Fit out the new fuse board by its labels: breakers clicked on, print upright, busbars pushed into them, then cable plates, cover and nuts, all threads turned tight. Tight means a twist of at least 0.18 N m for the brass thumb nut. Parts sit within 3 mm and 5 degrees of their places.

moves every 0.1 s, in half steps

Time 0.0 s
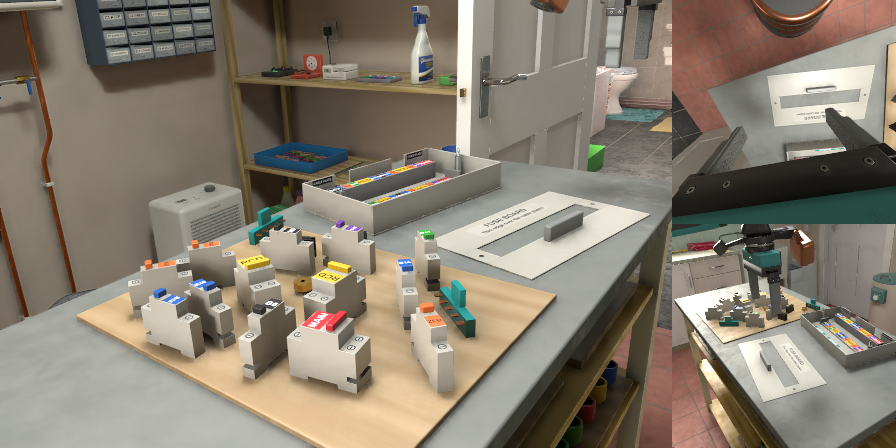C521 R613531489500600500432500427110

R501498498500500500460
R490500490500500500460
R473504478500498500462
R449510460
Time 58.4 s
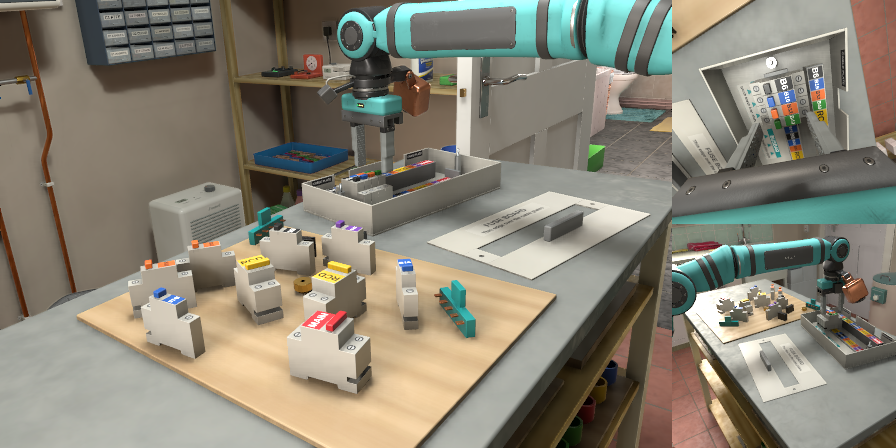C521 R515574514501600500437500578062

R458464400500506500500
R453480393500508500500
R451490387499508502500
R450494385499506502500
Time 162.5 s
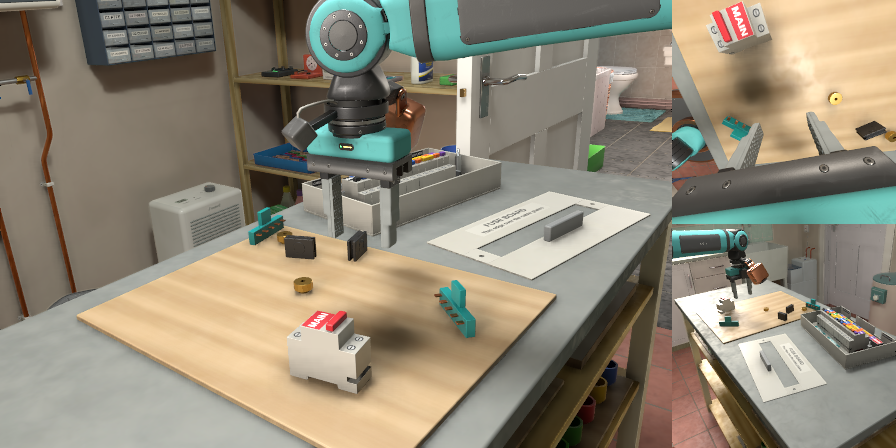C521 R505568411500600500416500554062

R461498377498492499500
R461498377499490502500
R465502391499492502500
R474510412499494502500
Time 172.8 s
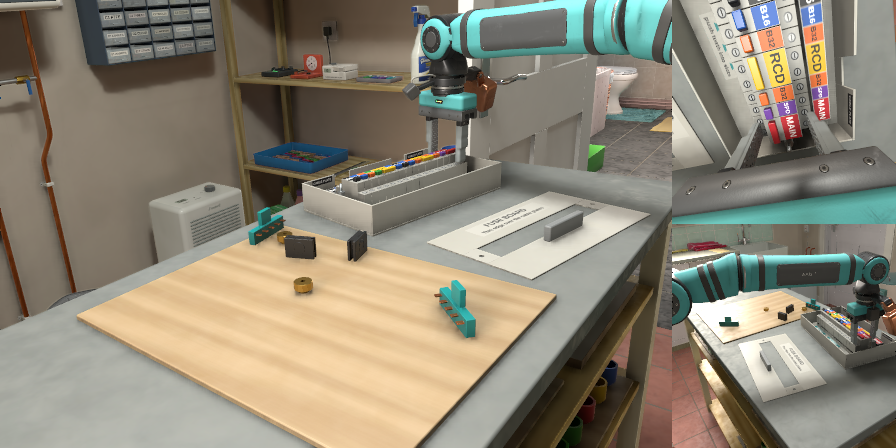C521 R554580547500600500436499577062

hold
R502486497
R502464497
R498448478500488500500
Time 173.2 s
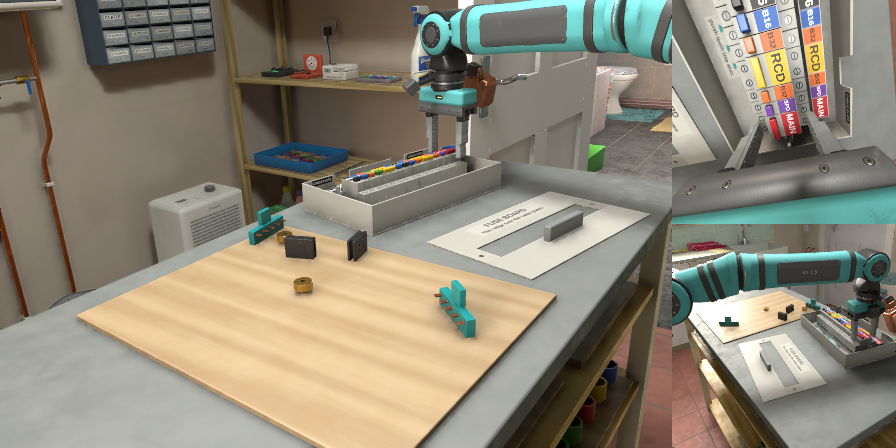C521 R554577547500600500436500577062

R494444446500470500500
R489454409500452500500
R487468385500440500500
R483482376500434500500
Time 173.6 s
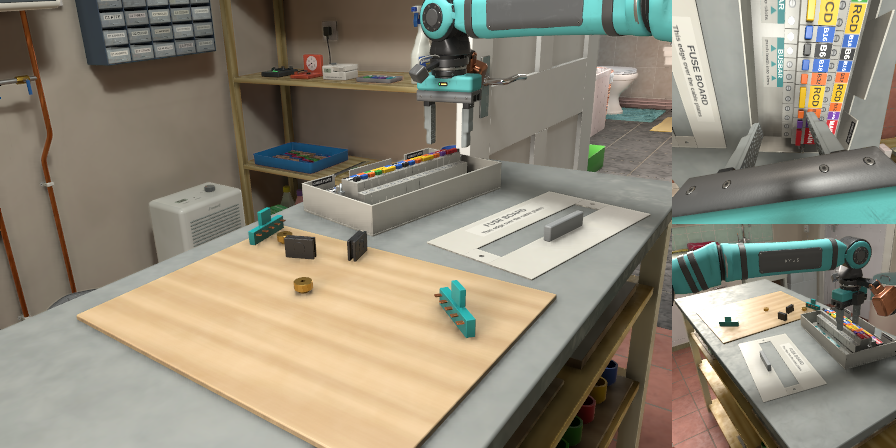C521 R552569530500600500416500554062

R482492373500432500500
R482496373500432500500
R485496372500432500500
R486496375500432500500
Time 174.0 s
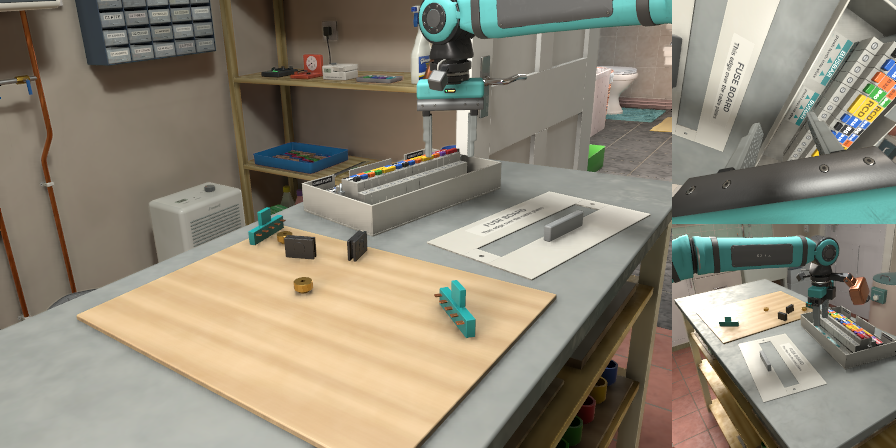C521 R548569507500600500401500513062

R484496374500432500500
R484496374500434500500
R485498372499434502500
R486498375499434502500
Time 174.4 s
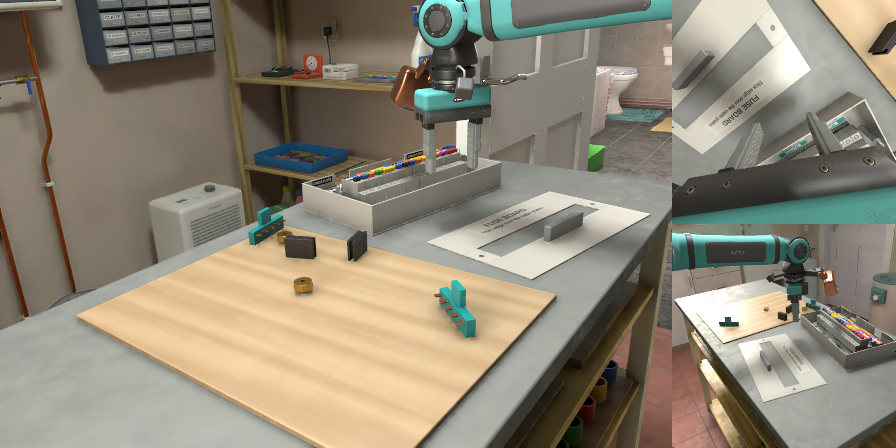C521 R546569487500600501403501475062

R486498375499432502500
R484496374498432499500
R484496374498432499500
R484496374498432499500
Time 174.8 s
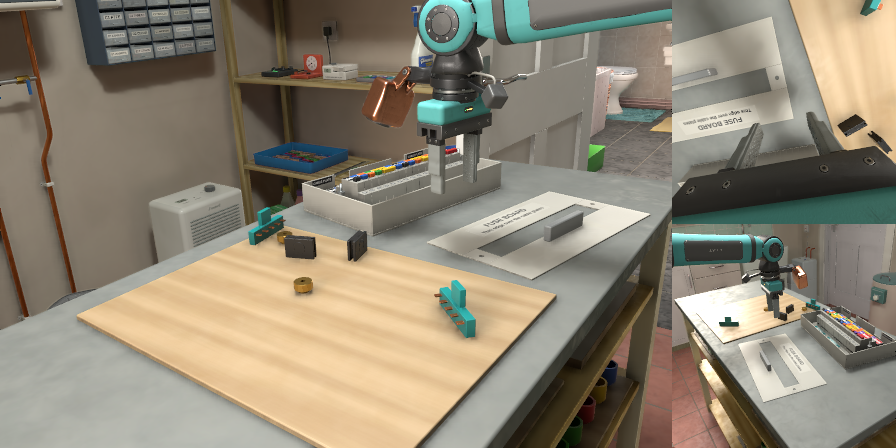C521 R542569461501600501427501432062

R486498375499432502500
R486498375499432502500
R486496375499434502500
R486498375497434501500
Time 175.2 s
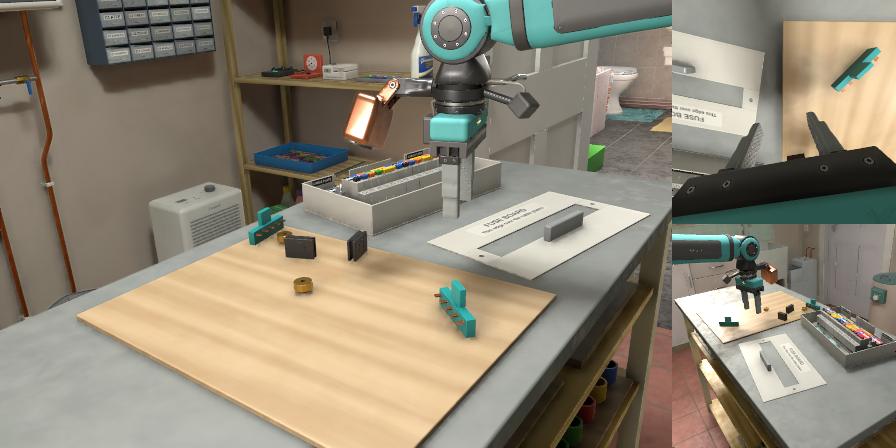C521 R539569438500600501462501407062

R484498374497434501500
R483506376498432499500
R483510376498432499500
R488520392497442501500
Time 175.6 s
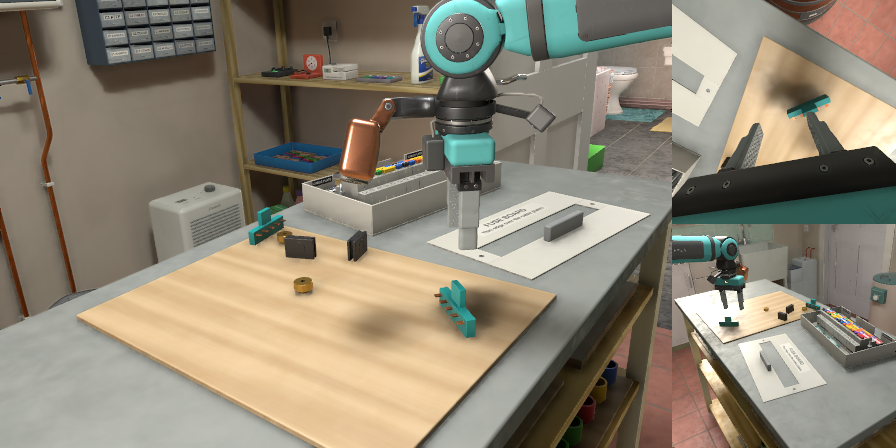C521 R536571416501600501505501400062

R492532420497458501500
R496536454499476502500
R497530480
R501516494
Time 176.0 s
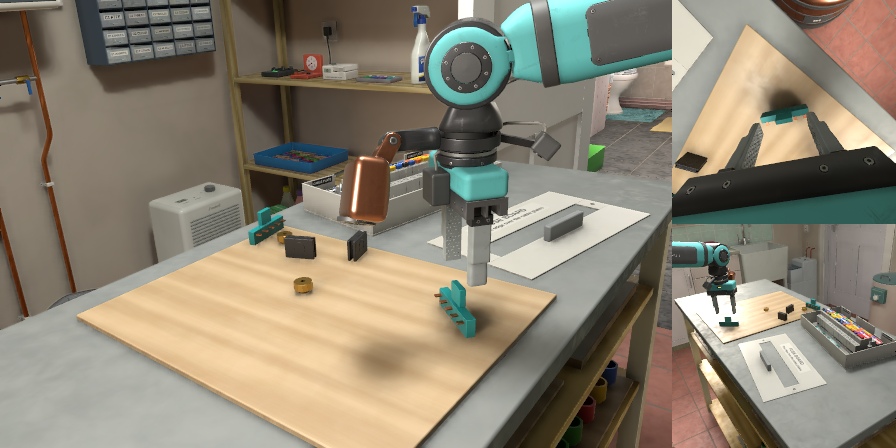C521 R535577407500600501520501402062

hold
hold
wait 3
R503498502
R504498505
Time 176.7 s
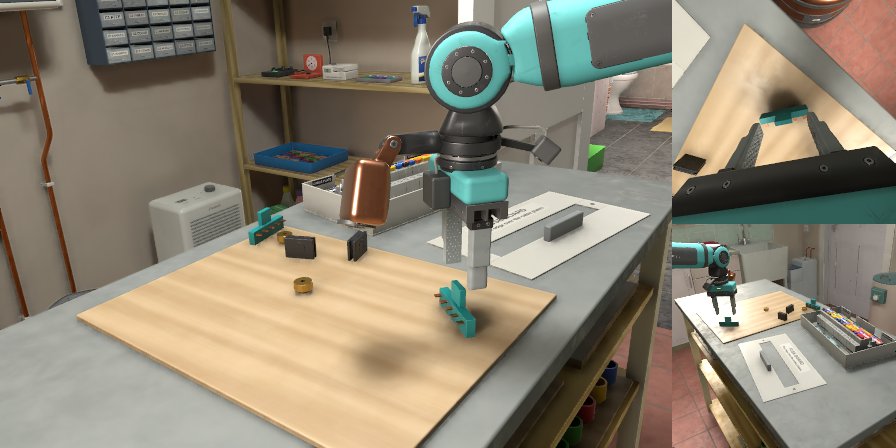C521 R535577407500600500520500402062

hold
hold
hold
R502518501500498500484
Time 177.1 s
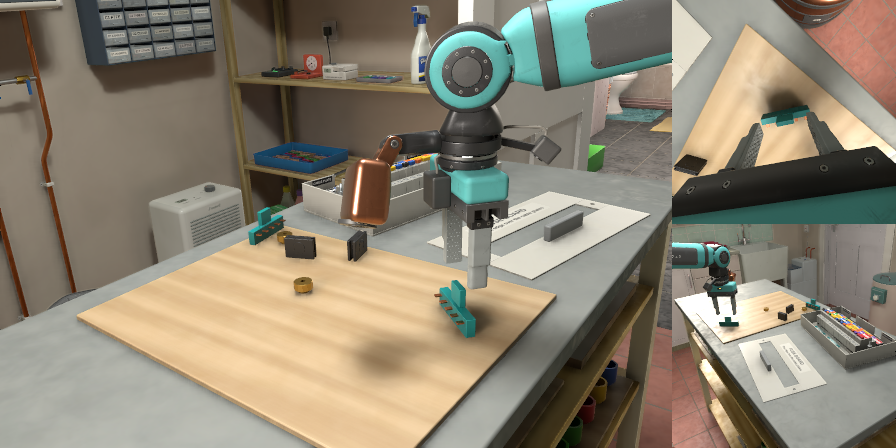C521 R535577408500600500520500402062

R502536501
R502544501
R503534499
R503518499
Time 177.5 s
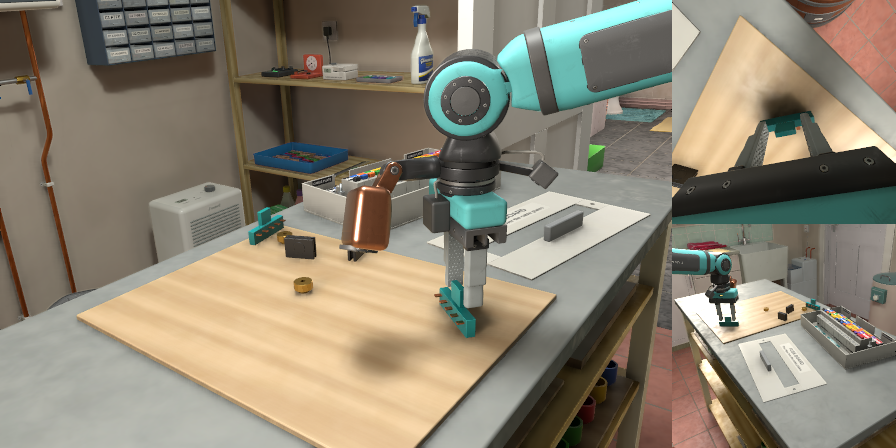C521 R535584408500600500521500402046

hold
R502500501
hold
hold
R503498499500500500460
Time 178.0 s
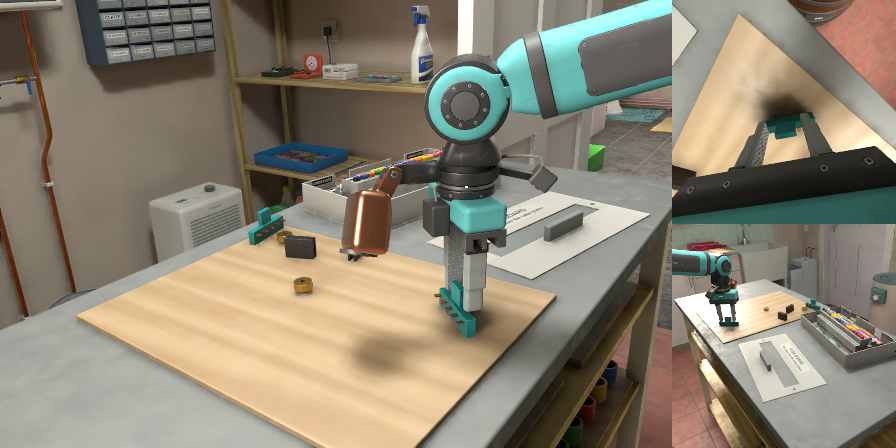C521 R535585408500600500521500402046

R503496499500500500460
R503496499500500500461
hold
R502494501
R502476501
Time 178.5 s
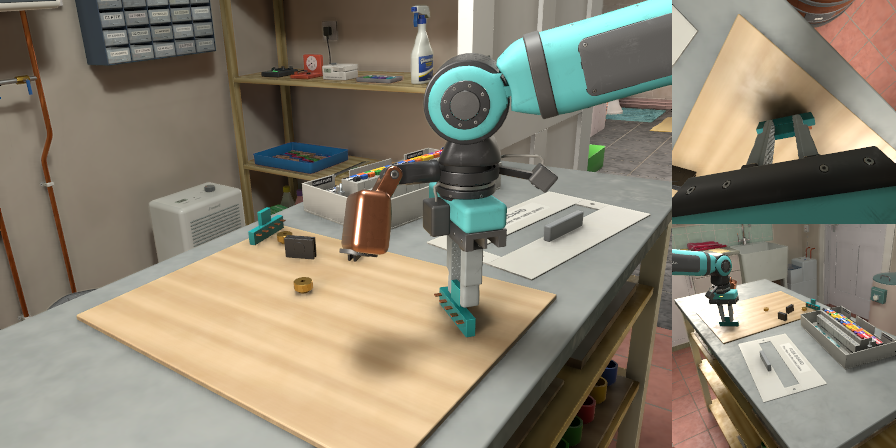C521 R535585408500600500521500402026

R502452501
R502420505500502500500
R500400516500506500500
R497398542500514500500
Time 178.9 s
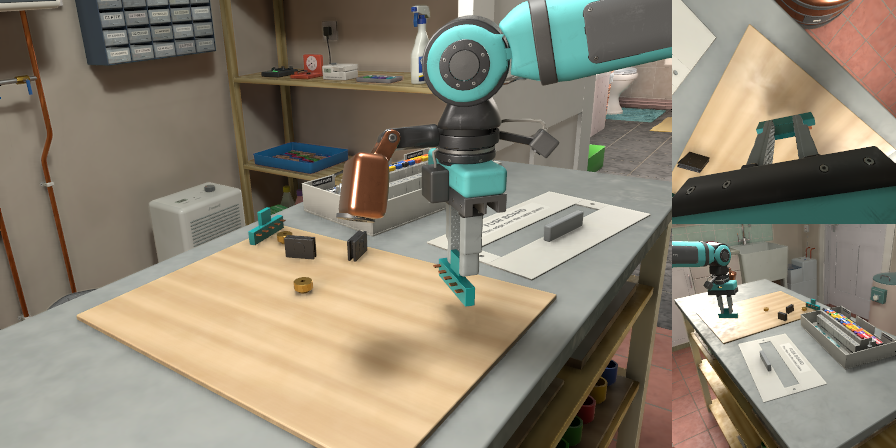C521 R535573409500600500519500402026

R494412568500524500500
R490442595500532500500
R487472612500538500500
R487490621500542500500
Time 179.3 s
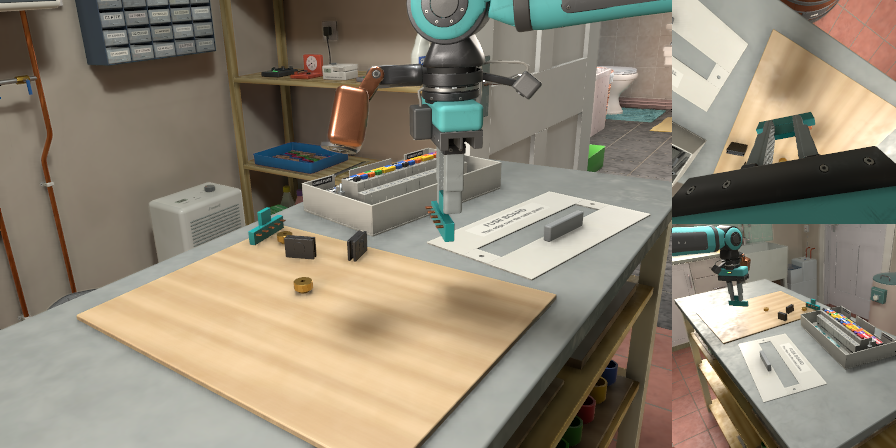C521 R533561424500600500501500400026

R487496624500542500500
R486498626502542501500
R486500626503542499500
R485500625503542499500
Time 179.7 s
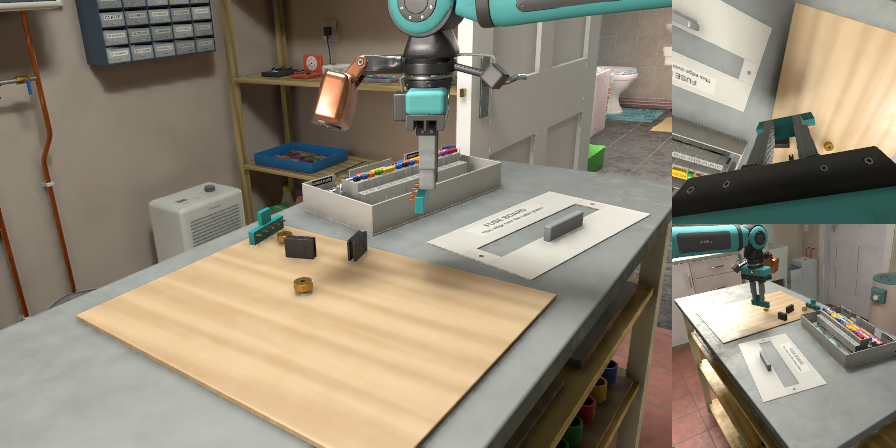C521 R530561447500600499474499403026

R486498623503542499500
R486498623502542501500
R486498623500542500500
R485498625500542500500
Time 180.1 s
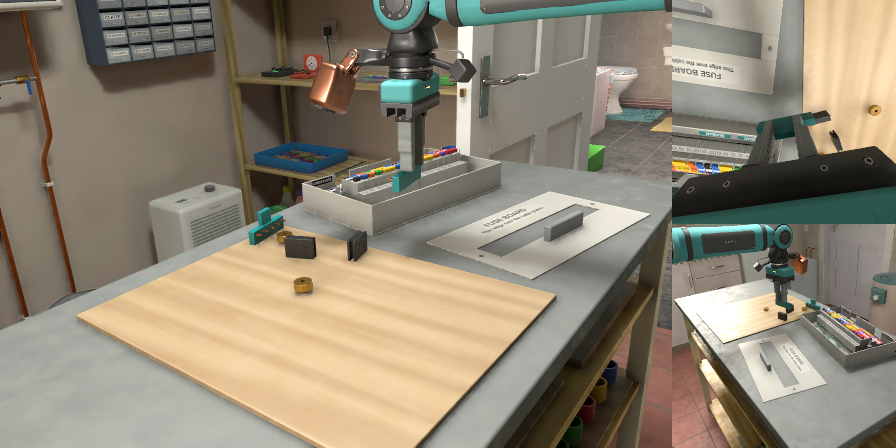C521 R527561470500600499449499414026

R485500625500542500500
R487508621503540499500
R489520613503538499500
R491538585503528499500
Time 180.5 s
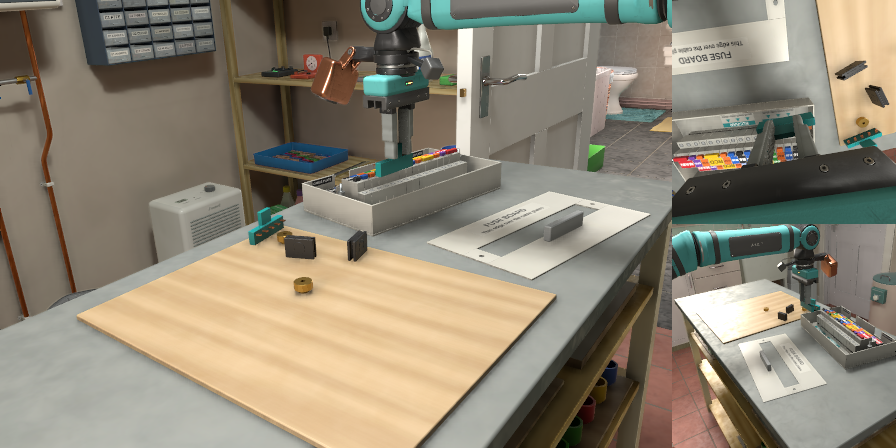C521 R524563492500600499429500430026

R495548550502518501500
R499540518
R501524503
R501510498
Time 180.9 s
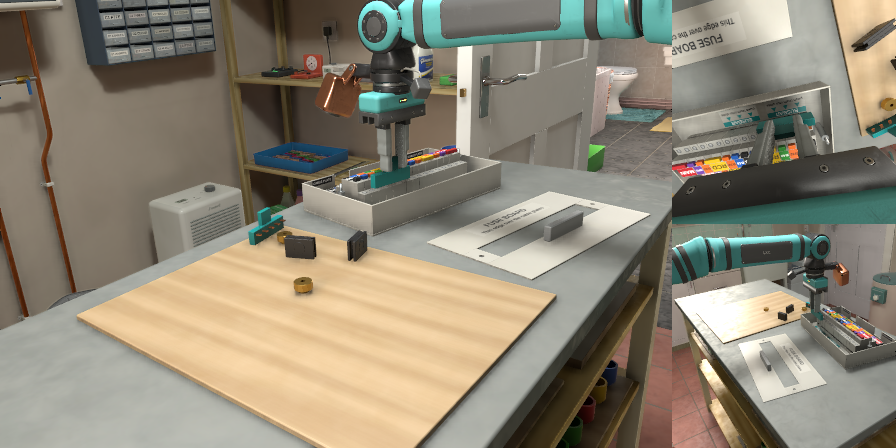C521 R523571499500600500423500436026

hold
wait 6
R501498498
hold
hold
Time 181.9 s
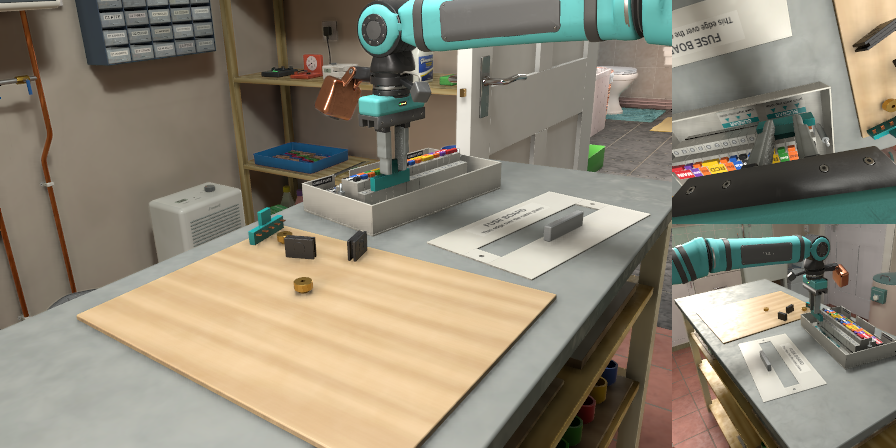C521 R523572499500600500423500436026

R501518498
R502540497
R501558498501500498500
R501560498
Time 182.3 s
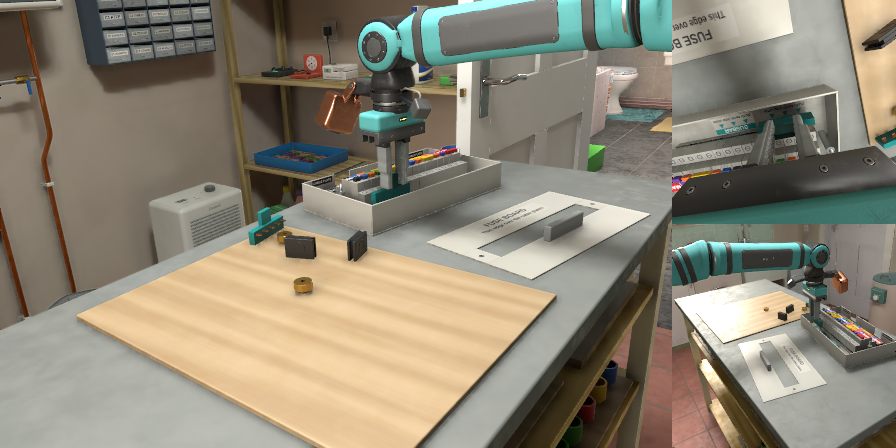C521 R523579499500600500423501436026

R500550500
R500536500
R498520503
R497508505
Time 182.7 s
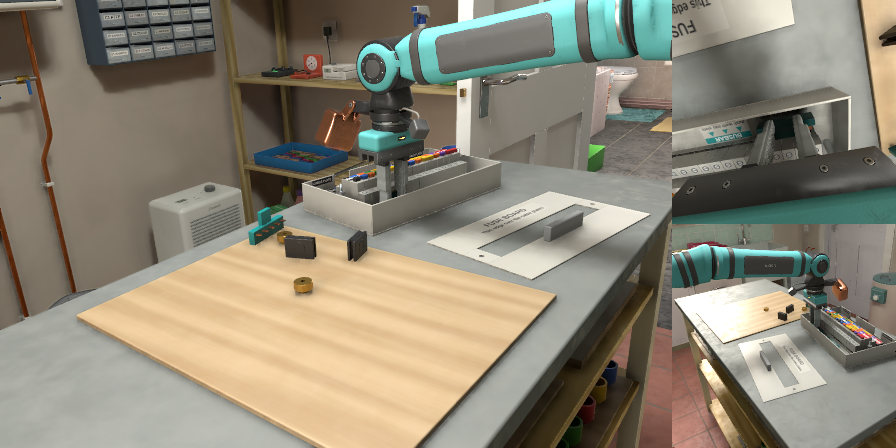C521 R522586499501600500423501436026

R495502509
R491498511
R490498513
R490498513
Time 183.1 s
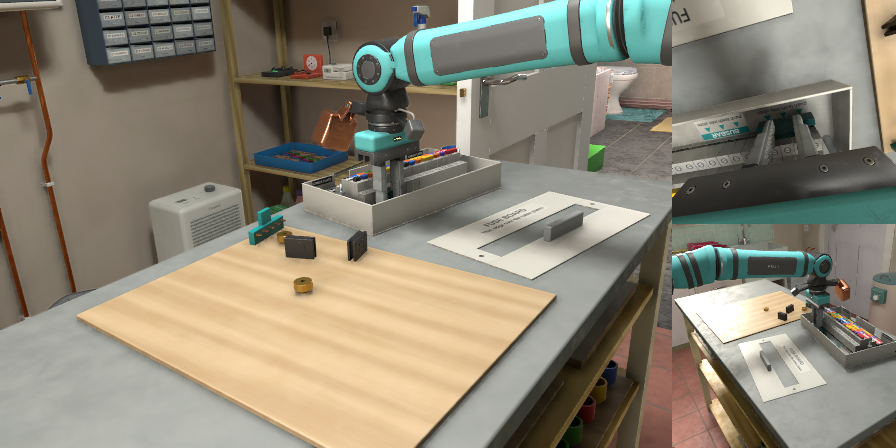C521 R520586501501600500423501436026

R496498507
R502498501
R503498499
hold
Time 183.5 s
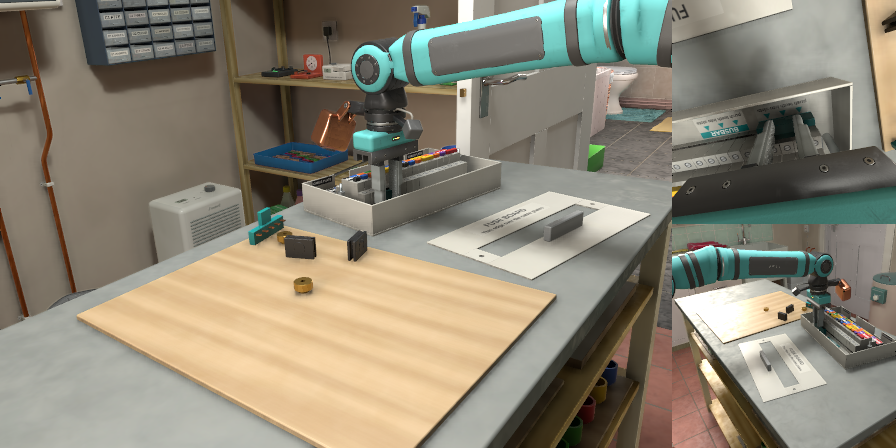C521 R520586502501600500423501436026

hold
R501498498500500500520
hold
hold
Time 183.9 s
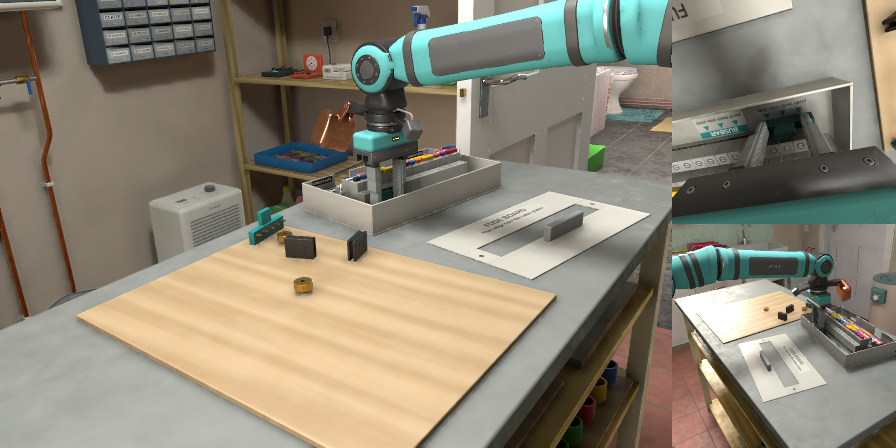C521 R520587502501600500423501436046

R503496499
R503484499
R503462499
R493436496
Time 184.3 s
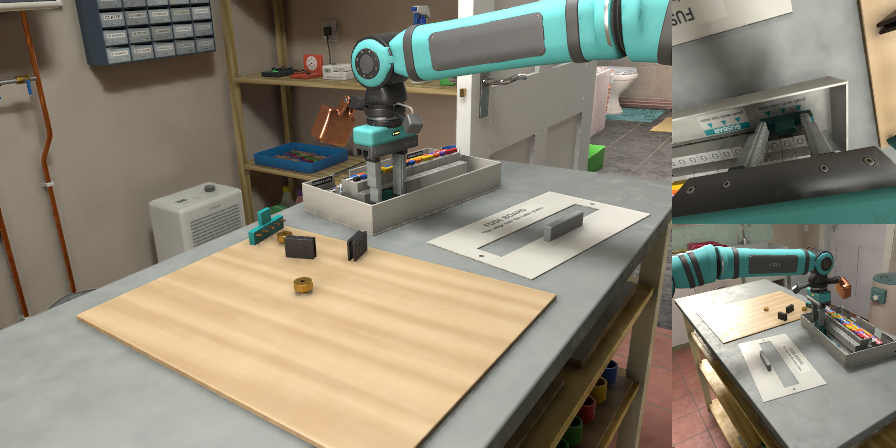C521 R520583502501600500423501436046

R479414493500496500500
R450418483500490500500
R416440471500482500500
R388468462500478500500
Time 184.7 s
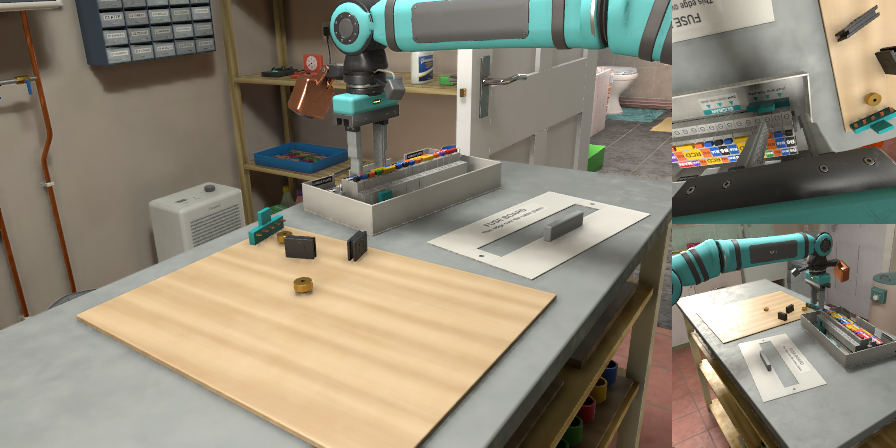C521 R510570498501600500428501430046

R377488458500476500500
R374496459499476502500
R373500456499476502500
R375504457499476502500
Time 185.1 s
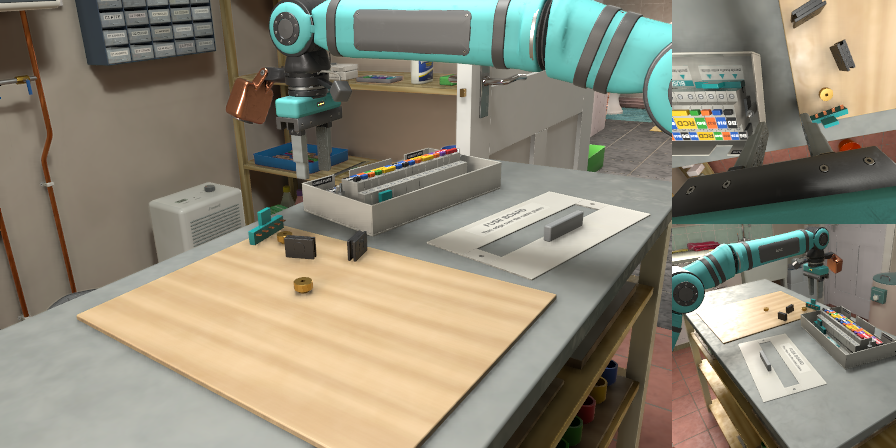C521 R489569492500600500438500421046

R375512457500476500500
R392522464500478500500
R421536474499484502500
R456536484499490502500
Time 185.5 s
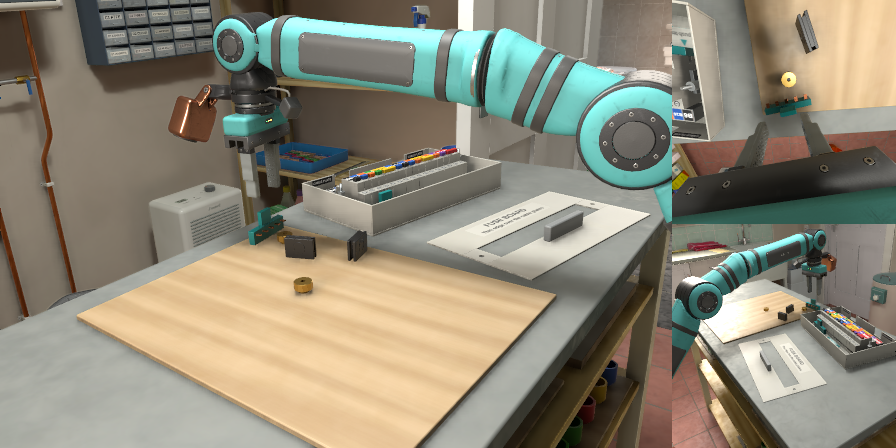C521 R467574485500600500450501413046

R483526493
R498514496
hold
hold
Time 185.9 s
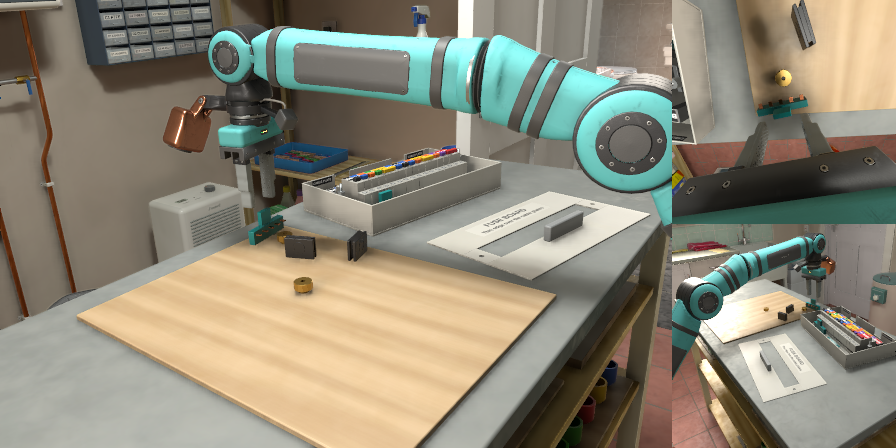C521 R466577484500600500451500413046

R502498501
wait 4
R504496500
hold
hold
hold
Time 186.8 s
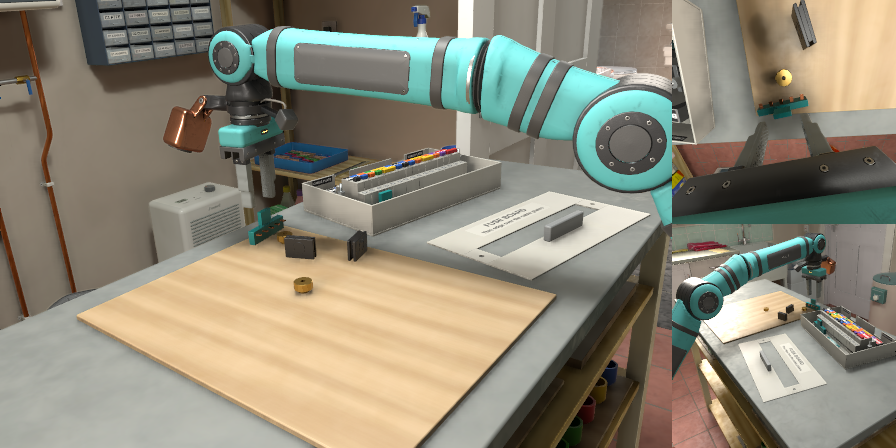C521 R466577484500600500451500413046

R503518502
R503536502
R503544502
R504534500
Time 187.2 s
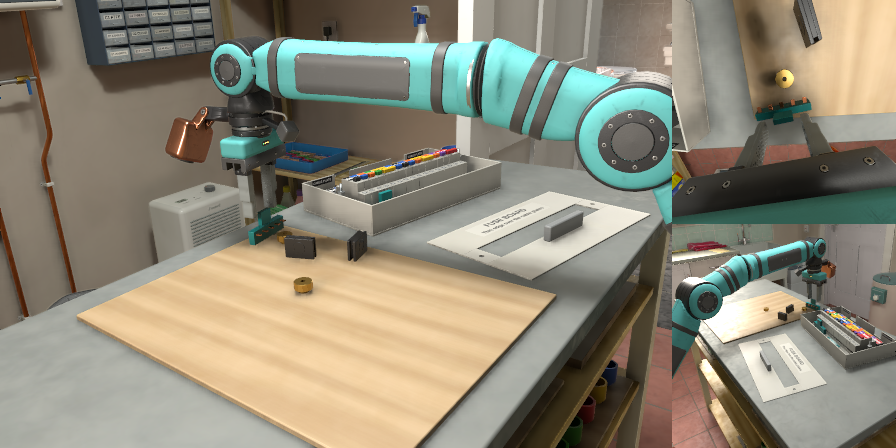C521 R466583485500600500451500413046

R504518500
hold
hold
hold
R503496499500500500460
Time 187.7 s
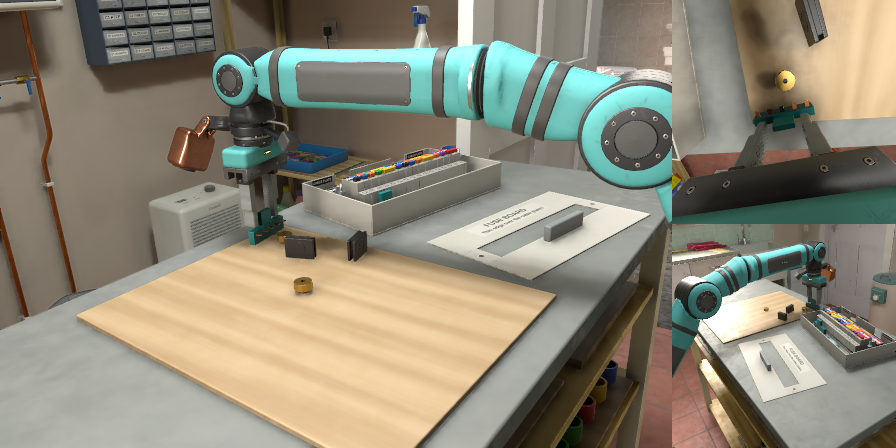C521 R466586485500600500451500413046

R503496499500500500460
R503496499500500500460
R503496499500500500474
hold
hold
